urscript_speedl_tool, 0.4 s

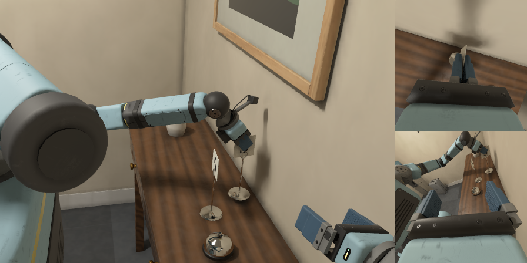R 236 395 503, -39 7 92, 89 29 36, 94. L 173 539 1039, 58 79 22, 36 0 -93, 4. Camera 740, 2 44 90, 100 -5 0

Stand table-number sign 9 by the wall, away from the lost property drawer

speedl(in_tool([0.000, 0.000, 0.000, 0.00, 0.00, 0.00]), a=5) # right
rq_move(0) # right
speedl(in_tool([-0.024, 0.008, 0.032, -0.01, 0.00, 0.01]), a=5) # left
rq_move(255) # left
